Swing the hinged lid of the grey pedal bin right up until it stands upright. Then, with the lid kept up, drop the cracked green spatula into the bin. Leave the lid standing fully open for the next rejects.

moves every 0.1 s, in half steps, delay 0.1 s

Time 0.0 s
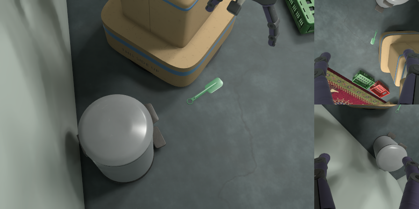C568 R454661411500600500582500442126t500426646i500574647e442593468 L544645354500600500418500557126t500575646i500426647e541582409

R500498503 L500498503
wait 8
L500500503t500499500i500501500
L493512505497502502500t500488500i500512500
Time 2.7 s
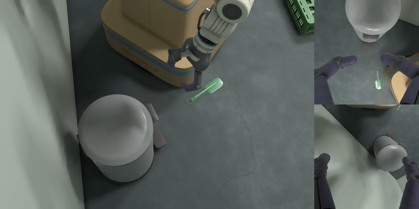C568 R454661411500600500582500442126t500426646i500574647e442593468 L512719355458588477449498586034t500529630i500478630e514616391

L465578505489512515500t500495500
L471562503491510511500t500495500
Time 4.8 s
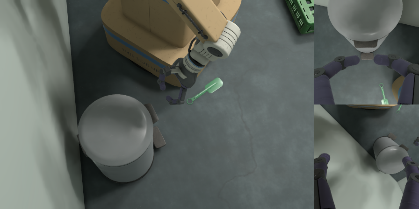C568 R454671411501600501582500442126t500426646i500574647e438604464 L506744356449583475456500590022t500520630i500481630e506650387

R501542504e486544490 L500542503e488566496
R501536504e491540494 L501534502e495548489
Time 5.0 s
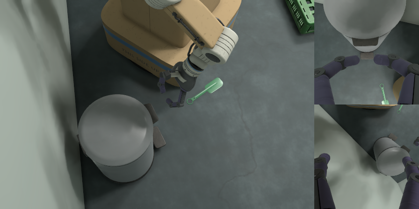C568 R454677411501600501582500442126t500426646i500574647e436608463 L505749356449583476456500590022t500520630i500481630e505657387

R501534504e489540495 L500534500e500538486
R501532504e492538496 L498530501e499532484
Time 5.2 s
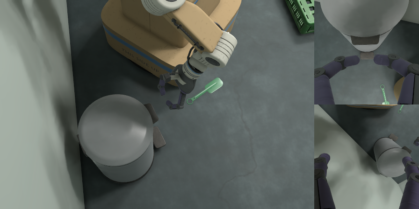C568 R454680411500600501582500443126t500426646i500574647e435612462 L505753356449582475456500590022t500520630i500481630e504661386

R501518504498500501500e500528500 L500514500498500501500e500522486
R501502504 L500498500
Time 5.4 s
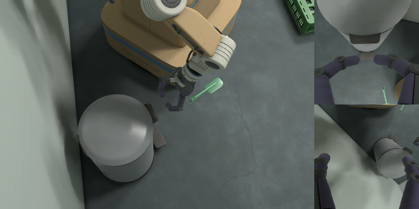C568 R454683411500600500582500442126t500426646i500574647e435615463 L505756356449582475456500590022t500520630i500481630e504664384

hold
hold
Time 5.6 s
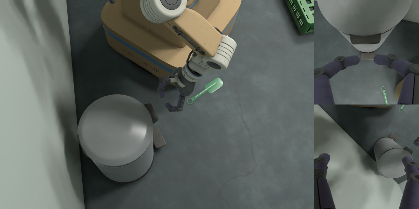C568 R454682411500600500582500443126t500426646i500574647e435615463 L505755356449582474456500590022t500520630i500481630e504663384

hold
hold
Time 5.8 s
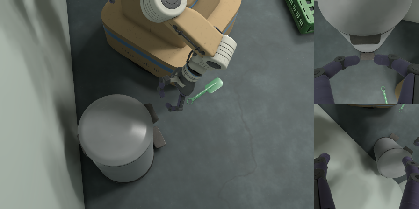C568 R454683411500600500582500443126t500426646i500574647e435615463 L505755356449582475456500590022t500520630i500481630e504663384

L501516502e509508491
L502536503e513512484
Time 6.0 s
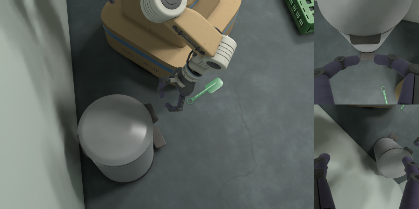C568 R454683411500600500582500443126t500426646i500574647e435615463 L505757356449582475456500590022t500520630i500481630e505664383

R500498503 L501554502e520524479
L496562498e514534485
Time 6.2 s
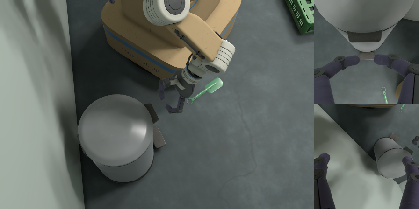C568 R454683411500600500582500443126t500426646i500574647e435615463 L505763356448582475456500590022t500520630i500481630e507666381

L488566494500500500500
L481558491
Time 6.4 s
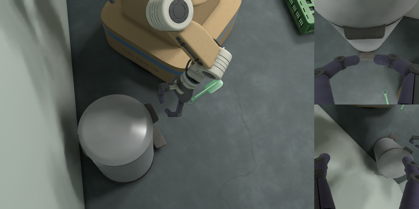C568 R454683411500600500582500443126t500426646i500574647e435615463 L504770355448582475456500590022t500520630i500481630e508671380

L473544489
L469526487
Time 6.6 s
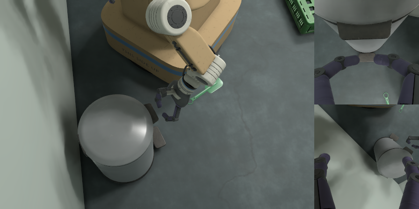C568 R454683411500600500582500443126t500426646i500574647e435615463 L501776353448582475456499590022t500520630i500481630e507674382

L466506487
L472488488
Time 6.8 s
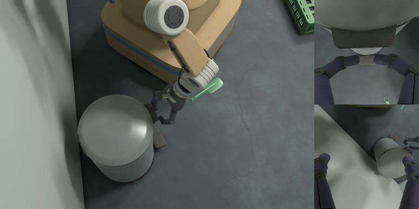C568 R454683411500600500582500443126t500426646i500574647e435615463 L498777352448582475456499590022t500520630i500481630e505675383

L480474492
L489466495
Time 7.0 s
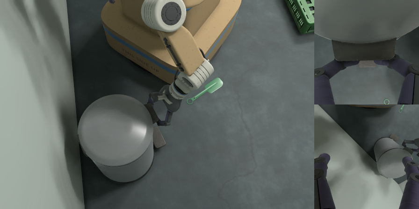C568 R454683411500600500582500443126t500426646i500574647e435615463 L495775351448582475456500590022t500520630i500481630e504673385

L494456499e498466501
L498450501e505454494
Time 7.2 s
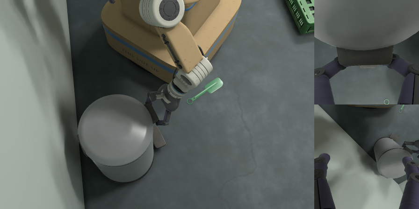C568 R454683411500600500582500443126t500426646i500574647e435615463 L495771350449582475456500590022t500520630i500481630e503669385

L496440498500500503500e507446493
L493432497e509444499
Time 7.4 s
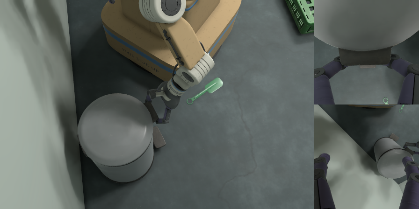C568 R454683411500600500582500443126t500426646i500574647e436615463 L494765350448582475456500590022t500520630i500480630e504663385

L484422494498502504500e513430501
L476412490497502507500i500501500e511424505
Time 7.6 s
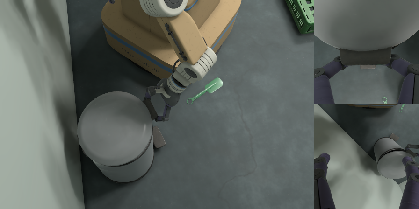C568 R454683411500600500582500443126t500426646i500574647e435615463 L493757349447581474456500590023t500520630i500480631e505655385

L471410486496502508500e510430515
L466410487495502511500e511432519
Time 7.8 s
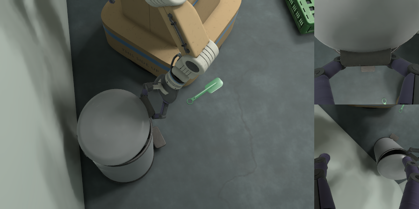C568 R454683411500600500582500443126t500426646i500574647e435615463 L490748348444579473457500590023t500520630i500481631e506647386

L461412483496502512500e513440518
L457414481495502513500e509452520
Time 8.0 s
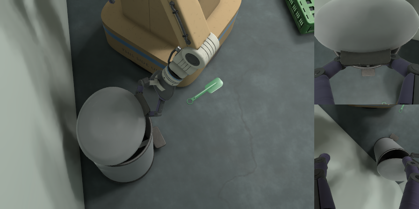C568 R454683411500600500582500443126t500426646i500574647e435615463 L486739346441576472457500590023t500520630i500481631e508640389

L451416478493504515500e505462521
L447422476493506515500i500501500e503472518
